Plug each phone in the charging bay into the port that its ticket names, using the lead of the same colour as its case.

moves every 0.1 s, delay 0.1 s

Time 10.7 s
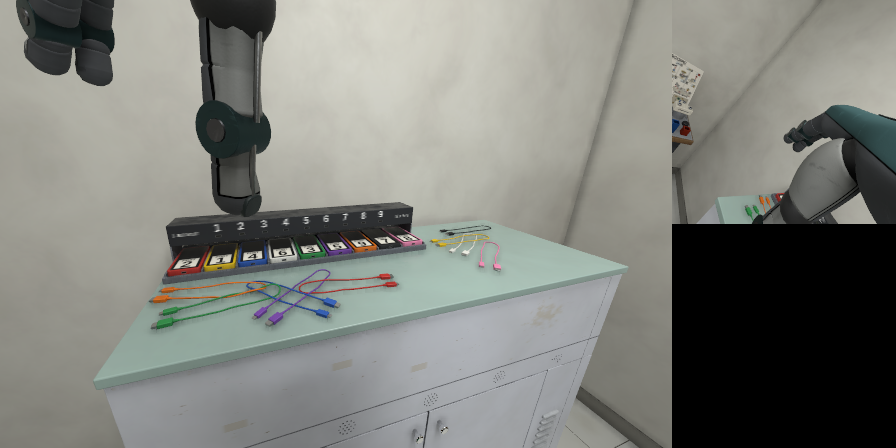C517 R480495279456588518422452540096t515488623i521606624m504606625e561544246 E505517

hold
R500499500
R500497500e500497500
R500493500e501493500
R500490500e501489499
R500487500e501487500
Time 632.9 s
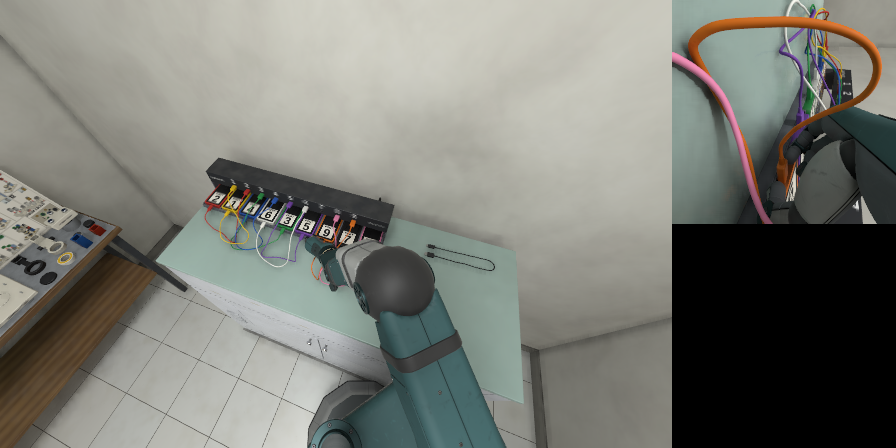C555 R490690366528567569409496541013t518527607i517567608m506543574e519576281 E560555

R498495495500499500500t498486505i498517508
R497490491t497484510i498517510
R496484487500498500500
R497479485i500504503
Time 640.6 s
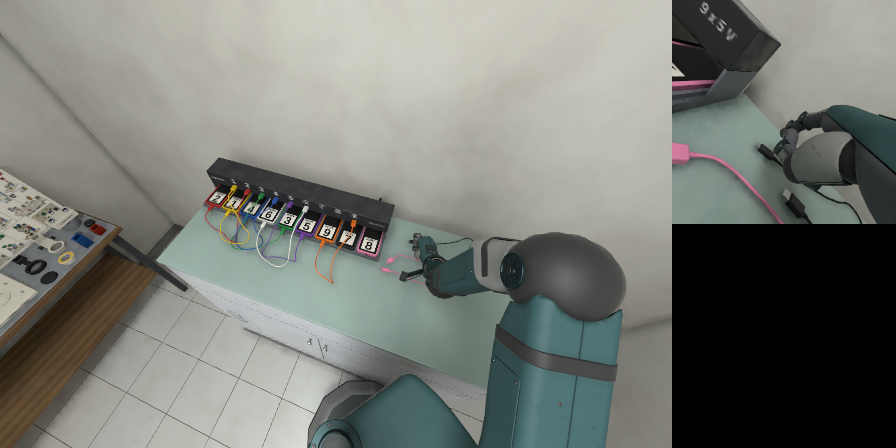C555 R570684352505595529517470594000t532578594i529607622m505540564e560560276 E560555

hold
hold
hold
R500493500
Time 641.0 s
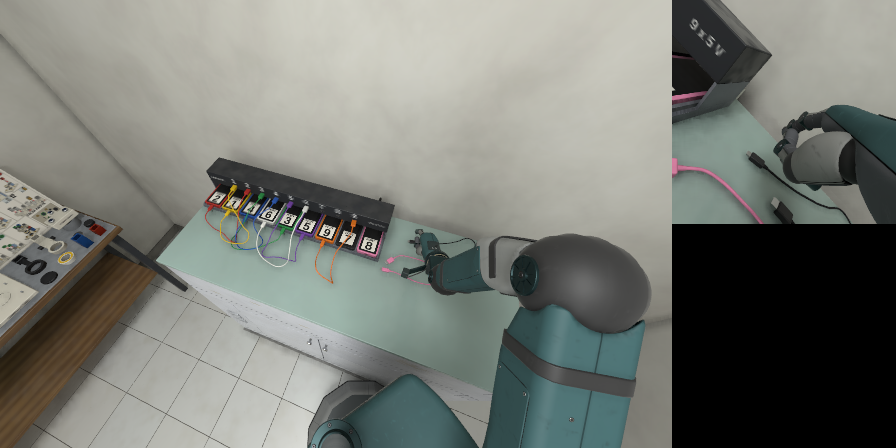C555 R570682352505596529517471594000t532578594i529609622m505540564e559559275 E560555

R500486500
R500489499
R500496499
hold
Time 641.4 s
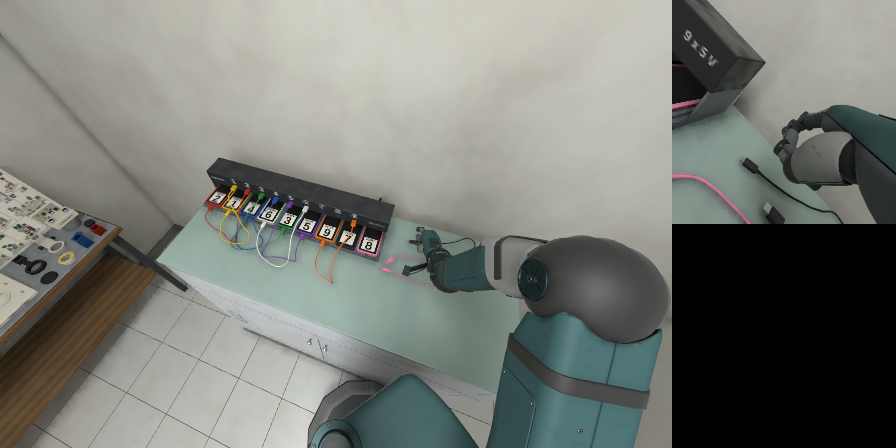C555 R570678352505596529517471594000t532578594i529609622m505540564e559556272 E560555

hold
hold
Rt500494508i498500500m500500501
Rt497473523i493499501m501501503
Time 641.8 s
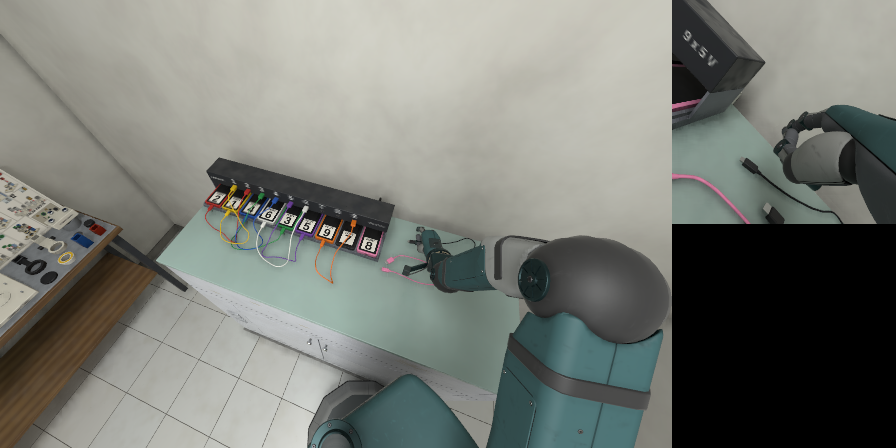C555 R570678352505596529517471594000t532577596i528609622m505540564e559556272 E560555

Rt490436531i491497502m501502507
Rt487426521i491496502m501501506
Rt486440505i493497501m500503507
Rt491466496
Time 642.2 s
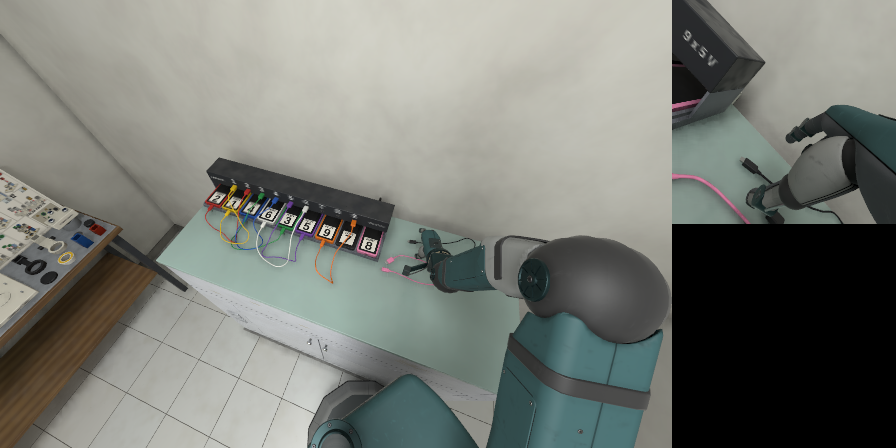C555 R570678352505596529517471594056t520503627i517606624m506542571e559556272 E560555

hold
hold
hold
R506504516492499500500t500511501i500484501
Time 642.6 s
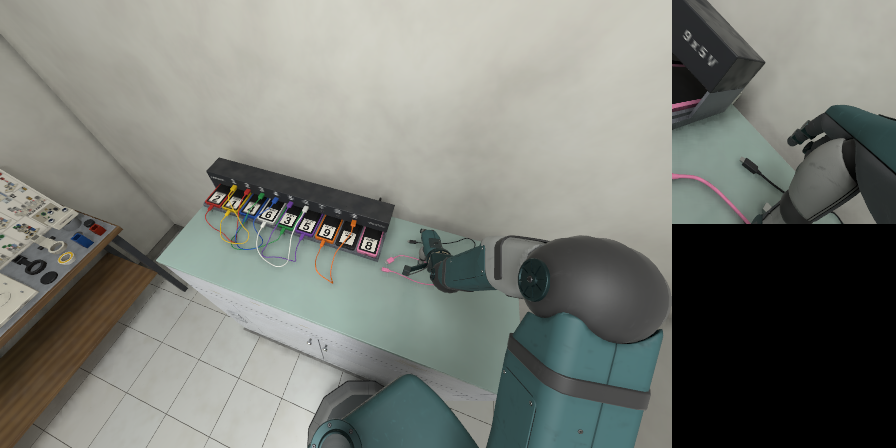C555 R570678352505596529517471594072t516488623i515606623m506544574e559556272 E560555

R512507532483499501500i500482498
R515508540479499501500t500513500i500485494
R514506536481498501500t500510495i501486483
R508503521489499501500t500511488i501489486
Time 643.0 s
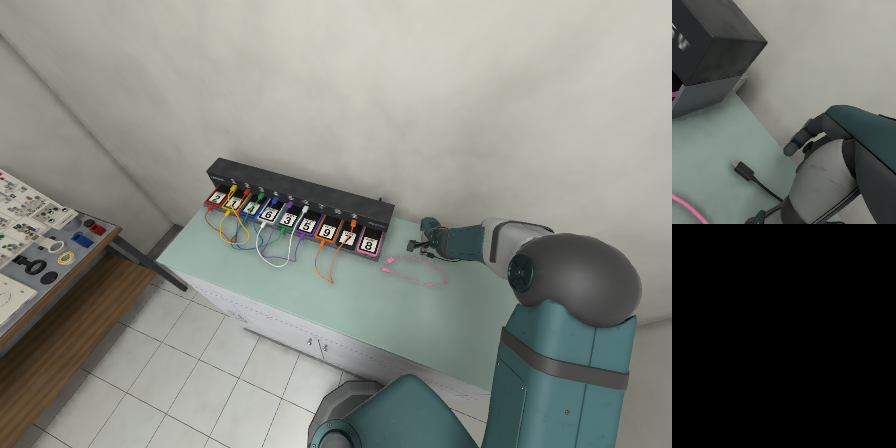C555 R575682365504600503515497599044t516504623i516582616m506544574e561563278 E560555

R503500507t500511483i501490491
R501499500500500500500t500510487i501491498
Rt501512493i501495500
Rt501511498i501495500
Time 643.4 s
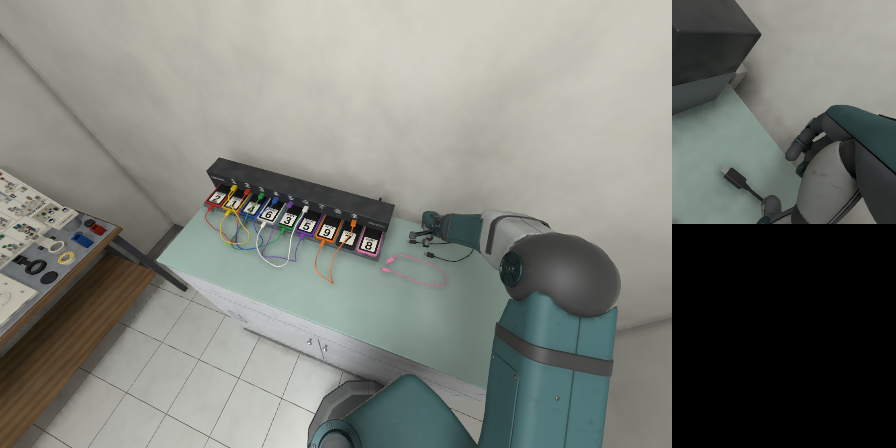C555 R576682367503600499515500599023t516519607i517570608m506544574e561565279 E560555

Rt500504500i500499500
Rt500501499i501495498m500500499
Rt500507497i501489496m500500497
Rt501503500i500498501m500500501
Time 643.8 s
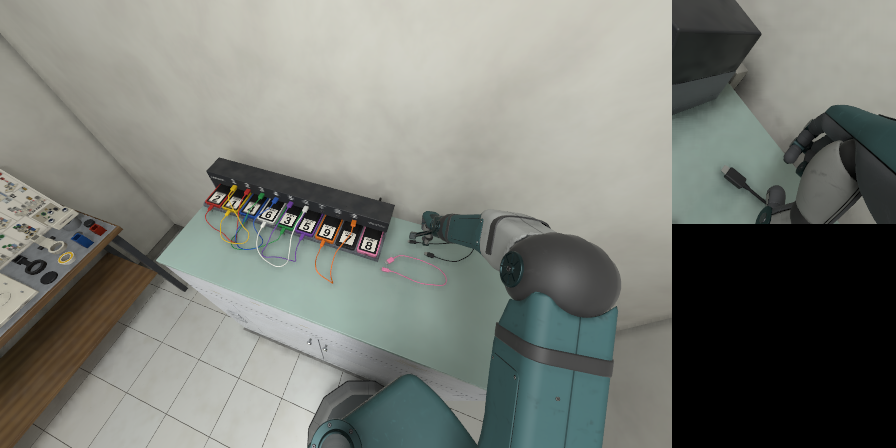C555 R576682367503600500515500599013t517525606i518564606m506544573e562565279 E560555

Rt501502501
R499501500t500500501i499504502m500500502
R495508500500499500500
R491517500500498500500
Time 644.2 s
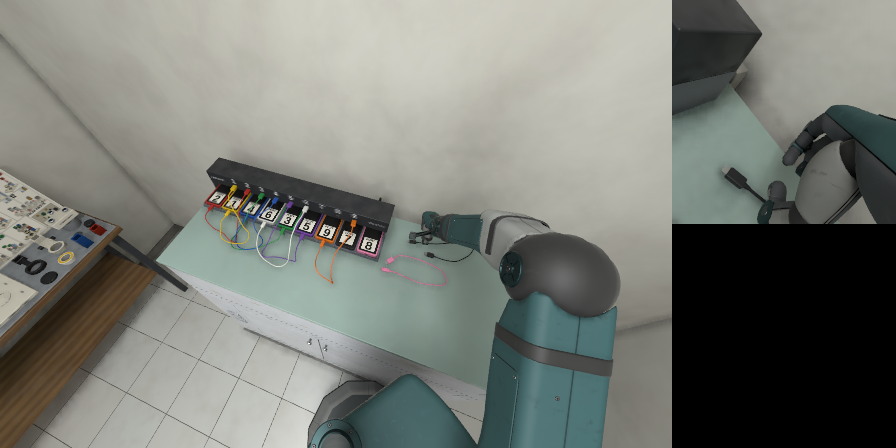C555 R575683368503600500515500599012t517528606i517566608m506544574e561566280 E560555

R490523501500498500500
R491524501500498500500
R494521500
R497517500
